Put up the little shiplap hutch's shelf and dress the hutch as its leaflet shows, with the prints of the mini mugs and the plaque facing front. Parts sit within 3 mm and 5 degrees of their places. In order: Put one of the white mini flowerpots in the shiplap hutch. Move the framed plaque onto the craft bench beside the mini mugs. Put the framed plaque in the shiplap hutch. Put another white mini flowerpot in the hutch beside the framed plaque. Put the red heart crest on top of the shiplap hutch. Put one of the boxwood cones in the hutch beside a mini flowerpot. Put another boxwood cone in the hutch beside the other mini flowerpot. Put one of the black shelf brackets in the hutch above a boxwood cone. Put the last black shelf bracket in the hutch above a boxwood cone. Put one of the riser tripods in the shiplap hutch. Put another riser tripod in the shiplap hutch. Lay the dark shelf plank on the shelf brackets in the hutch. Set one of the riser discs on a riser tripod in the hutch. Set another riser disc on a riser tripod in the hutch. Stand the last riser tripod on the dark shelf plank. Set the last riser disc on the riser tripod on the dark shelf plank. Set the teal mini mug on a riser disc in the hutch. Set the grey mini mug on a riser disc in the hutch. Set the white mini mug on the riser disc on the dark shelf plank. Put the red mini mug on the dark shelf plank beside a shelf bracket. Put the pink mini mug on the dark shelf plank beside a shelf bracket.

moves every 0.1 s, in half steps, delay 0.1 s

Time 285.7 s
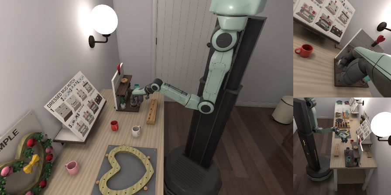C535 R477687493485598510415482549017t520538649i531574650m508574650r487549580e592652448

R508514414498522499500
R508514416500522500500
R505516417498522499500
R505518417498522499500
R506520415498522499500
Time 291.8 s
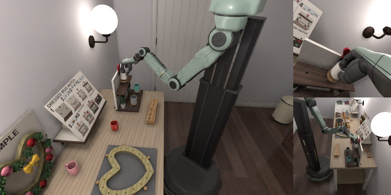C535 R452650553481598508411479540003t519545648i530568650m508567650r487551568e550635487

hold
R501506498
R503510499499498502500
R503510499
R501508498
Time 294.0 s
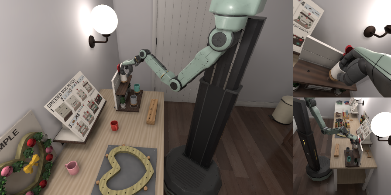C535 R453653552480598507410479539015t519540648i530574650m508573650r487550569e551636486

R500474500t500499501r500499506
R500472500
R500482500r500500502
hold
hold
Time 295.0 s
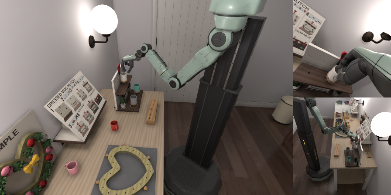C535 R458640550479598506407478530016t519538649i530573650m508573650r487548579e552635489

R575464461498478499500
R564480465498478499500
R548496476499480497500
R528510486497484497500
R511516494496488498500
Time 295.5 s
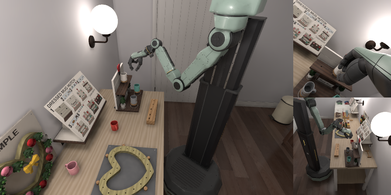C535 R474634541478598503403478511016t519538649i530573650m508573650r487548579e559638489

R505510498
R503504499
hold
hold
hold
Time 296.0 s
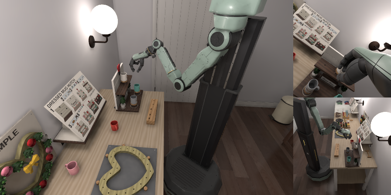C535 R475636540478598500403478508016t519538649i530573650m508573650r487548579e560638489

B503500494
B507500484
B512500472
R500500500 B516499462
B520499453
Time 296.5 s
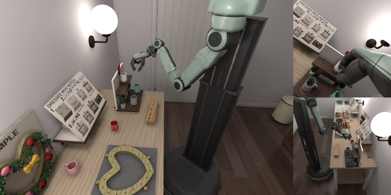C535 R478636547479598502404479515016t519538649i530573650m508573650r487548579e558638489

B523499447
B525499443
B526499440
B527499440
B525499443
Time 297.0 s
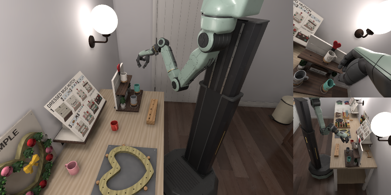C535 R488636562479598506408479534016t519538649i530573650m508573650r487548579e556638489

B523499447
B520499453
B517499462
B513499473
B508500484
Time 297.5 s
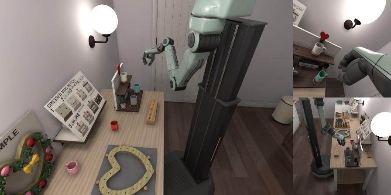C535 R500636574481598510417479551016t519538649i530573650m508573650r487548579e552638490

R499498497
hold
R502500501
hold
hold
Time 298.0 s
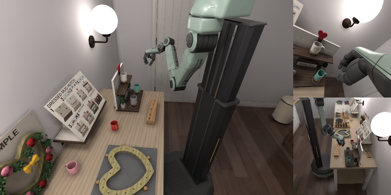C535 R500636574481598510417479552016t519538649i530573650m508573650r487548579e552638489

hold
hold
hold
R501496498500494500500m500501500
R497492497498486499500
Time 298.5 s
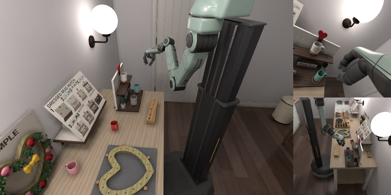C535 R500636574481598510417479551016t519538649i530573650m508573650r487548579e552638490

R492492488496478498500
R488496479496472498500
R479502464495468498500
R468508448495466498500
R460514434495466498500
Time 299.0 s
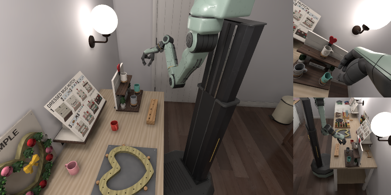C535 R495636566482598501405482526016t519538649i530573650m508574650r487548579e550636494

R456522423495466496500
R452528417495466496500
R450530416496468498500
R450532416496470498500
R453534415495472496500
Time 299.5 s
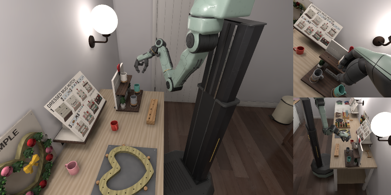C535 R483643545485599494401485498016t519538649i530573650m508574650r487548579e546638488

R453536415497474497500
R450536416497476497500
R452536417497476497500
R454538418496476498500
R454540418496476498500
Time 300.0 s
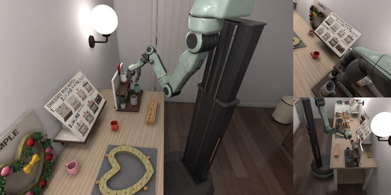C535 R470653521492599489404489474016t519538649i530573650m508574650r487548579e540642477

R451540419499476497500
R451540419499476497500
R454542418499476497500
R454544418499476497500
R453544419499476497500
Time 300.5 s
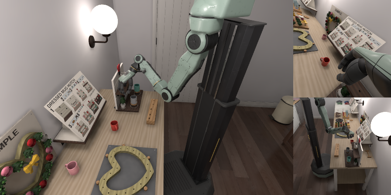C535 R455666496499599487414493450016t519538649i530573650m508574650r487548579e535645466

R455546420499474497500
R454548422499474497500
R456552423499474497500
R456554423499472497500
R457556426499470497500
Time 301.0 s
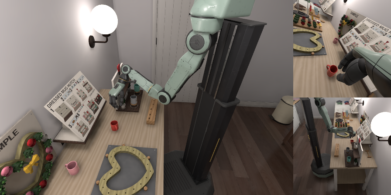C535 R444679476506599487428495431016t519538649i530573650m508574650r487548579e530644462

R459560431501468498500
R464562440502466496500
R469560451502466496500
R478552466501472498500
R487542481501478498500
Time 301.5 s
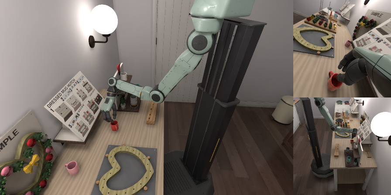C535 R434697458515598491455499411016t519538649i530573650m508574650r487548579e514638459

R494530493500482500500
R499520497502488501500
R501510498502494501500
hold
hold
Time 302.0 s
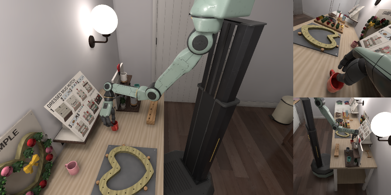C535 R434702457516598494464500407016t519538649i530573650m508574650r487548579e510636460

R497508501
R495518502
R495522502
R497522501t500503500i500499500m500498500
R500518500t500506500i500496500m500495500
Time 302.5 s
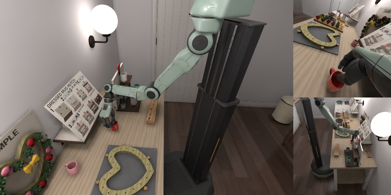C535 R433707457516598494464500407016t519539649i530573650m508574650r487548579e508635460

R503512499t500506500m500495500
Rt500506500i500496500m500494500
R500502500t500506500i500495500m500494500
Rt500506499m500494499
Ri500495500m500495499
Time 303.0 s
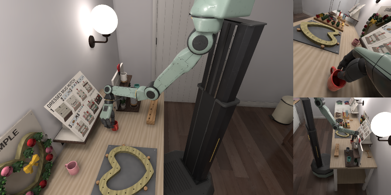C535 R433708457516598494464500407000t519547649i530567650m508566650r487548579e508634460

Rt500503499m500499499
Rt501510497i500497499m500496498r500500499
Rt502518494i499494497m499492496r500500497
Rt503523491i498492496m499489495r500500496
Ri498491496
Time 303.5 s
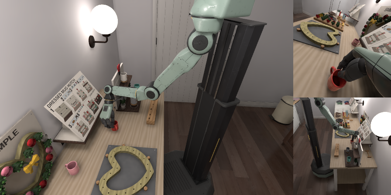C535 R433709457516598494464500407000t520549649i531565650m508565650r487548578e508634460

Rt502521492r500500496
Rt502520492
R500494500r500500497
R500488500r500501497
R500486500
